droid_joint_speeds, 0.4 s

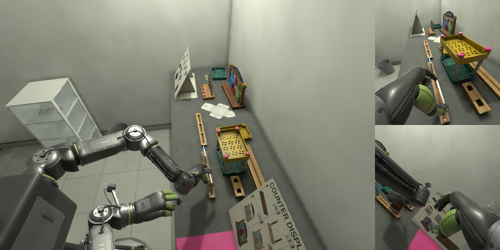R joints 100 11 -102 122 23 -90 104, 458 82 285, 53 14 -84, 81 22 55, 39, tips 15 20 124, 23 74 125, 7 74 125, -10 40 66, -21 39 59. L joints 75 32 -93 81 34 -93 159, 625 270 112, 55 1 -84, 4 -100 2, 47, tips 15 -5 124, 15 -88 125, 6 -45 65, -10 -42 57, -22 -41 52. Torso joints 454. Base. Camera 545 -199 925, 0 72 -69, 99 -9 -8

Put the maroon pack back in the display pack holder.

[0.00, 0.00, 0.00, 0.00, 0.00, 0.00, 0.00, 0.59, 0.000, 0.000, 0.000, 0.000, 0.000, 0.000, 0.000, 0.000, 0.000, 0.000, 0.000, 0.000, 0.000, 0.000, 0.000, -0.02, -0.07, -0.05, -0.04, -0.07, -0.06, 0.02, 0.66, 0.000, 0.000, 0.000, 0.000, 0.000, 0.000, 0.000, 0.000, 0.000, 0.000, 0.000, 0.000, 0.000, 0.000, 0.000, 0.000, 0.000, 0.000, 0.000]
